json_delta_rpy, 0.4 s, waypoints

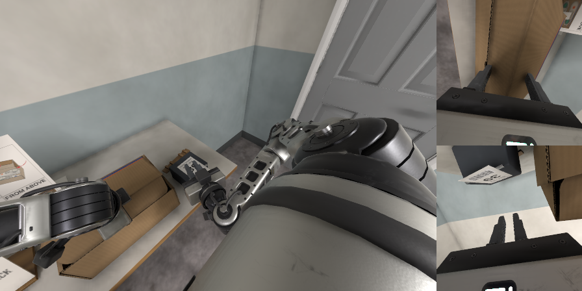R 360 -226 172, 95 -27 -18, 27 96 2, 17. L 408 -4 166, 53 -2 -85, 85 -3 53, 72. Base. Head -48 44. Camera 95 -62 551, 48 -54 -69, -75 -67 0

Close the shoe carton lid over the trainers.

{"left": {"position": {"x": -17.1, "y": 1.3, "z": -7.6}, "rotation": {"roll": 0.7, "pitch": 15.4, "yaw": -0.3}, "grip": 0.71}, "base": {"forward": 0.1, "left": 0.0, "turn_left": 0.0}, "head": {"pan": 0.1, "tilt": 0.0}}
